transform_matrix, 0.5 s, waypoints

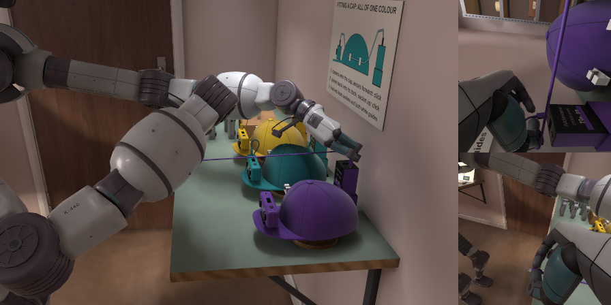R 595 -155 167, -43 0 -90, -1 100 0, 0, tips 25 44 133, 28 70 136, 9 56 78. L 1085 -175 171, 79 -19 -58, 7 97 -22, 4, tips 25 -41 133, 27 -76 135, 9 -55 93. Base. Camera 669 -1065 573, 9 92 -39, 100 -9 0
right matrix: -0.904 -0.011 -0.428 0.595 -0.011 1.000 0.000 -0.155 0.428 0.005 -0.904 0.167; gripper: 0.000; thumb: 0.025 0.044 0.133; index: 0.028 0.070 0.136; middle: 0.009 0.056 0.078
left matrix: -0.606 0.074 0.792 1.085 -0.130 0.973 -0.190 -0.175 -0.785 -0.218 -0.580 0.171; gripper: 0.004; thumb: 0.025 -0.041 0.133; index: 0.027 -0.076 0.135; middle: 0.009 -0.055 0.093
base: 0.000 0.000 0.000

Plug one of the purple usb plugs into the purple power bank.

right matrix: -0.904 -0.011 -0.428 0.594 -0.011 1.000 0.000 -0.155 0.428 0.005 -0.904 0.167; thumb: 0.026 0.055 0.128; index: 0.030 0.059 0.129
left matrix: -0.599 0.075 0.797 1.085 -0.130 0.973 -0.190 -0.173 -0.790 -0.217 -0.573 0.173; gripper: 0.002; thumb: 0.024 -0.044 0.133; index: 0.027 -0.073 0.135
